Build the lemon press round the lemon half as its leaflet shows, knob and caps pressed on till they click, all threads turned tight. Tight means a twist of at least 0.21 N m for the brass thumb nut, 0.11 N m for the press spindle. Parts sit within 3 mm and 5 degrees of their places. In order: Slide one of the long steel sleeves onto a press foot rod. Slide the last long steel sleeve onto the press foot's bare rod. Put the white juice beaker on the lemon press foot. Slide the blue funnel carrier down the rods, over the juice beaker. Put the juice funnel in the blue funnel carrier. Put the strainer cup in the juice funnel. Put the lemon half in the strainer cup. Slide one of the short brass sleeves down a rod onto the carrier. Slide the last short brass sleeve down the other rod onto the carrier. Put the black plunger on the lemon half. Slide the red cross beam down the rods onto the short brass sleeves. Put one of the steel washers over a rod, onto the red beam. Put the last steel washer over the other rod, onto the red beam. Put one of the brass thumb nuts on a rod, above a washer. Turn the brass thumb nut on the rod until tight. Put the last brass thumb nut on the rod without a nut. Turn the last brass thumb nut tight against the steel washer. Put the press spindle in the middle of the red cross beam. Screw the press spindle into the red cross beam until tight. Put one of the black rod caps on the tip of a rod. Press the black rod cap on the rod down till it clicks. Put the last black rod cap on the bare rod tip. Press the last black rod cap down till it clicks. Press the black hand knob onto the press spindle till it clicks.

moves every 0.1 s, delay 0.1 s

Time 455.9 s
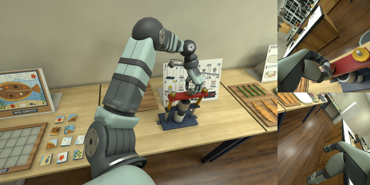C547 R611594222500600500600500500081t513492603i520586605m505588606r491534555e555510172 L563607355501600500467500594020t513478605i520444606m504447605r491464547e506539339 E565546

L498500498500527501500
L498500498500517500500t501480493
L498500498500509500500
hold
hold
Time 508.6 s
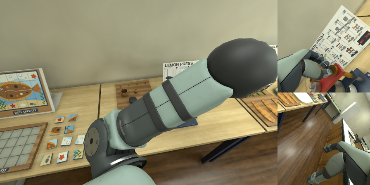C547 R611594222500600500600500500081t513492603i520586605m505588606r491534555e555510172 L584603359496600508517509402012t513473605i520449605m505448606r491466551e537529290 E565546

Lt500507499i500493500m500494499r500500501
Lt500508499i500492500m500493499r500500503
Li500494500m500496499
Lt500503500i500498500m500498500r500500503
hold
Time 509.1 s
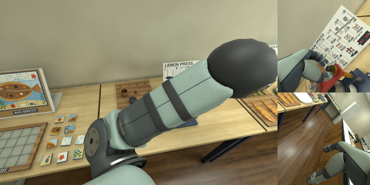C547 R611594222500600500600500500081t513492603i520586605m505588606r491534555e555510172 L584603359495600508517509402027t513481605i520441605m505441605r491466555e537530290 E565546

L498498500
L499492500
L497486501t500501500i500498500m500499500
L486482507499500500500t500505500i500495500m500495500
L473482515t500508500i500492500m500492500
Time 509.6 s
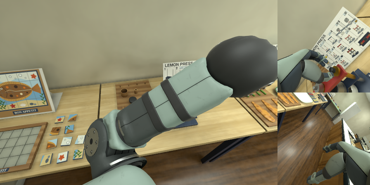C547 R611594222500600500600500500081t513492603i520586605m505588606r491534555e554510172 L580597361495600507517508402032t513483605i520438605m505438605r491466555e534527290 E565546

L463485522499500499500t500511500i500490500m500489500
L456492525498500498500t500512500i500489500m500489500
L453500525t500512500i500488500m500489500
L453507522498500499500t500512500i500488500m500489500
L454513518498500499500t500511500i500489500m500490500
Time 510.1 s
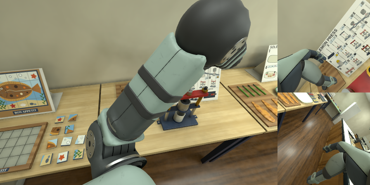C547 R611594222500600500600500500081t513492603i520586605m505588606r491534555e555510172 L559596373498600504517504402062t512498605i520423605m505423605r491466555e521517298 E565546

L454517516498500499500m500493500
L455521514498500499500i500497500
L456523512499500499500e486499518
L457526511
L459528510499499499500
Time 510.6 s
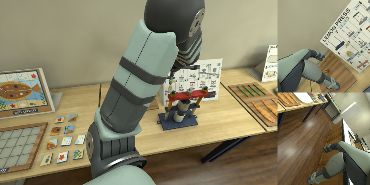C547 R611594222500600500600500500081t513492603i520586605m505588606r491534555e555510172 L535609380499600501517502401077t512505605i520416605m505417605r491466555e511515309 E565546

L460531509
L461532509500500500500
L462533508
L462533508
L462533507
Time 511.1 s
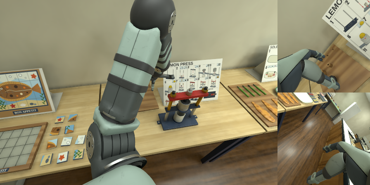C547 R611594222500600500600500500081t513492603i520586605m505588606r491534555e555510172 L511629386500600500517500401076t512505605i520416605m505417605r491466555e504521324 E565546

L462533507
L462533508
L462533508
L466533507
L472531505
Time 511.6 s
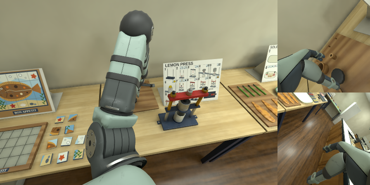C547 R611594222500600500600500500081t513492603i520586605m505588606r491534555e556510172 L494646390500600500517500401076t512505605i520416605m505417605r491466555e496534339 E565546

L483524502
L494516500
L499507498
L500501498
hold
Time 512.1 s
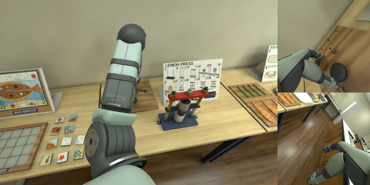C547 R611594222500600500600500500081t513492603i520586605m505588606r491534555e556510172 L489655391500600500517500401076t512505605i520416605m505417605r491466555e494541344 E565546

hold
hold
hold
L501499498
hold
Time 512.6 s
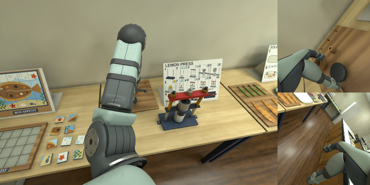C547 R611594222500600500600500500081t513492603i520586605m505588606r491534555e556510172 L490655391500600500517500401076t512505605i520416605m505417605r491466555e494541344 E565546

hold
hold
L499505498
L500511498
L500517498
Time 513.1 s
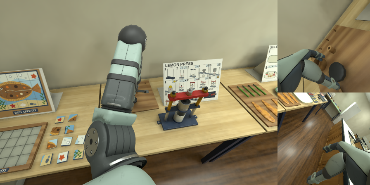C547 R611594222500600500600500500081t513492603i520586605m505588606r491534555e556510172 L490657391500600500517500401076t512505605i520416605m505417605r491466555e494543345 E565546

L500522498i500502500m500501500
L500519498t500496500i500505500m500505500
L499513498
L499506498
Lt500501500m500501500
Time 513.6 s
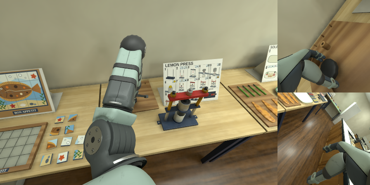C547 R611594222500600500600500500081t513492603i520586605m505588606r491534555e556510172 L490666391500600500517500401068t512501605i520421605m505421605r491466555e494551349 E565546

Lt500496501i500503501m500503500
L499499499t500500499i500501500m500501500
Lt500498500i500504500m500504500
Lt500499499m500505500
Lt500496500i500503500
Li500504500m500505500
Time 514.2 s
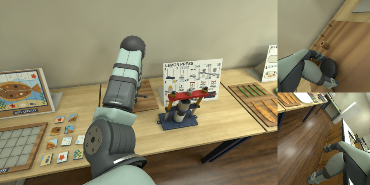C547 R611594222500600500600500500081t513492603i520586605m505588606r491534555e556510172 L490666391500600500517500401062t513500605i520425606m505426605r491466555e494551349 E565546

Lt500496500i500504500m500505500
Lt500496500i500504500m500505500
Lt500496500i500504500m500505500
Lt500501500i500504500m500500499
Li500504500
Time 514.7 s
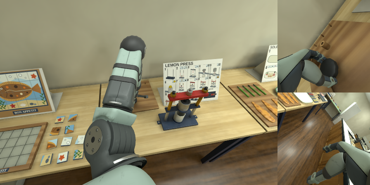C547 R611594222500600500600500500081t513492603i520586605m505588606r491534555e556510172 L490666391500600500517500401053t513496605i520430606m505431606r491466555e494551349 E565546

Lt500496500i500501500m500502500
Lt500490500i500501500m500505500r500500498
Lt501485500i500503500m500506500
Lt501487500m500506499r500500497
Li499506500m500507499
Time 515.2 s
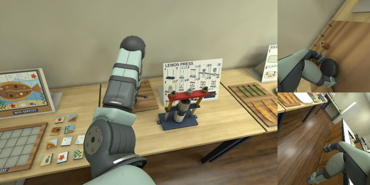C547 R611594222500600500600500500081t513492603i520586605m505588606r491534555e556510172 L490666391500600500517500401051t513494605i520431606m505431605r491466554e494551349 E565546

Li499506499r500500498
Lr500500498
L500498499r500500498
L500492498
L502484497i500505500r500499498
L511473492
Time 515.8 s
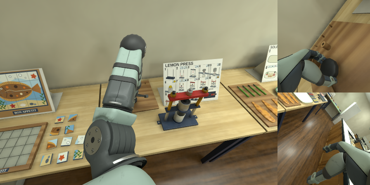C547 R611594222500600500600500500081t513492603i520586605m505588606r491534555e556510172 L491663390500600500517500401051t513495605i520431605m505432605r491466550e494548347 E565546

L521464485
L526459482t500488499r500499498
L527458481
L528457481
L528458482
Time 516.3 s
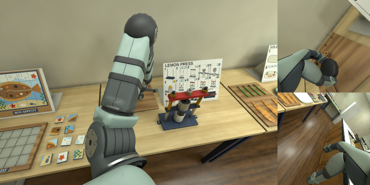C547 R611594222500600500600500500081t513492603i520586605m505588606r491534555e555510172 L506639381500600501517501401051t513495605i520431605m505432605r491464547e502529333 E565546

L528459482499500500500
L529459482e504473464
L531459484e503477465
L533460485
L535461486
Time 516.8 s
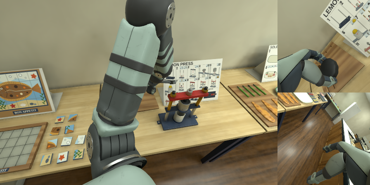C547 R611594222500600500600500500081t513492603i520586605m505588606r491534555e555510172 L523617372500600500517500401051t513495605i520431605m505432605r491464547e505514313 E565546

L536463487
L538464489
L539465491
L540466492
L540467492
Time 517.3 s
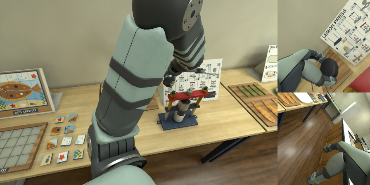C547 R611594222500600500600500500081t513492603i520586605m505588606r491534555e555510172 L542599368500600500517500402051t513494605i520431605m505432605r491464547e509510298 E565546

L540469490
L539473487
L532487478
L522503471
L511512479
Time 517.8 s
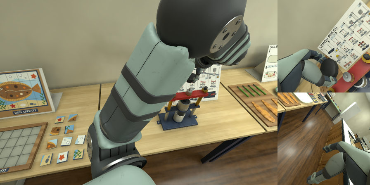C547 R611594222500600500600500500081t513492603i520586605m505588606r491534555e555510172 L561590358500600500517500402051t513494605i520431605m505432605r491464547e516512290 E565546

L503513491
L499508499
L498503501
hold
hold
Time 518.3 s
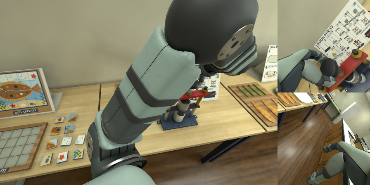C547 R611594222500600500600500500081t513492603i520586605m505588606r491534555e555510172 L563594355500600500517500402051t513494605i520431605m505432605r491464547e518513289 E565546

hold
hold
hold
L498500500
hold
hold
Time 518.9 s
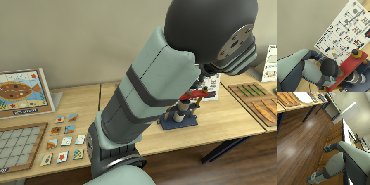C547 R611594222500600500600500500081t513492603i520586605m505588606r491534555e555510172 L562594356500600500517500402051t513494605i520431605m505432605r491464547e518513290 E565546

hold
L498500500
L498502501500500501500
L498504501
L499504500
L499506499
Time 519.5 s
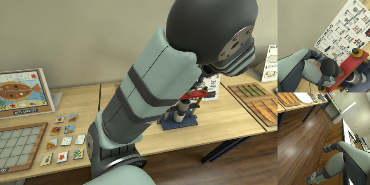C547 R611594222500600500600500500081t513492603i520586605m505588606r491534555e555510172 L562596356499600500517500401051t513494605i520431605m505432605r491464547e519514290 E565546

L499507499
L499504499
hold
L498500500
hold
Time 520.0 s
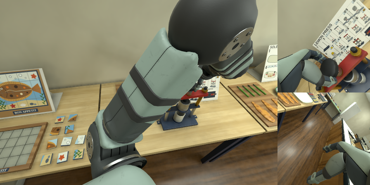C547 R611594222500600500600500500081t513492603i520586605m505588606r491534555e555510172 L562598356499600500517500402051t513494605i520431605m505432605r491464547e519514291 E565546

Lt500485499i499507499m500508497
L499502499t500475497i499511499m500513496
L499505499t501470495i499514498m500515495
L499507500t501469494i499515498m500516496
L499507500
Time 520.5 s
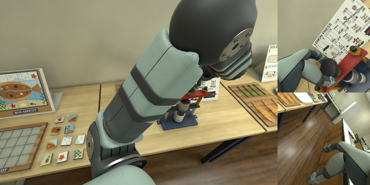C547 R611594222500600500600500500081t513492603i520586605m505588606r491534555e555510172 L562600356499600500517501402049t512494604i520432605m505433605r491464547e520515292 E565546

L499509499t502469494
L499511500
hold
hold
L499506500
L498502499
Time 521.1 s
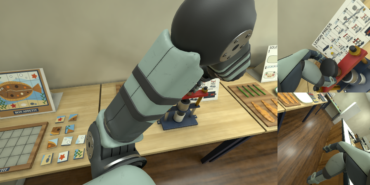C547 R612594223500600500600500500081t513492603i520586605m505588606r491534555e556510173 L563600357500600501518501402049t512494604i520432605m506433604r491464547e521515293 E565546

L498498500
L499494499
L498494499
hold
hold
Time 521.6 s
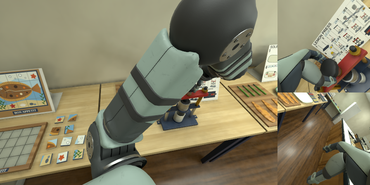C547 R611594222500600500600500500081t513492603i520586605m505588606r491534555e555510172 L562599356498600500517500401049t512494604i520432605m506433605r491464547e520515291 E565546

hold
Lt501476497i499511499m499511498
Lt500492500i500504500m500504500
Lt500501500i500499500m500499500
hold
Li500499500
Lt500501500i500499500m500499500
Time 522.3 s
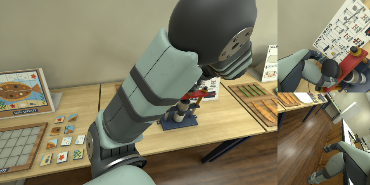C547 R611594222500600500600500500081t513492603i520586605m505588606r491534555e555510172 L562598356499600500517501402052t512496604i521431606m505431605r491464547e520514291 E565546

Lt500503500i500497500m500497500
Lt500505500i500493500m500493500r500501502
Lt500506500i500490500m500490500r500501504
Lt500506500i499490500m500490500r500501504
Lt500503500r500501505
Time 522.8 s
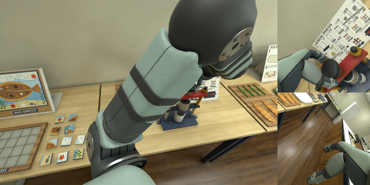C547 R611594222500600500600500500081t513492603i520586605m505588606r491534555e555510172 L562598356499600500517500402066t512501604i521423606m506423605r491465550e519514291 E565546

Lr500501504
L499499500r500501504
L499494500
L498488498
L492480493
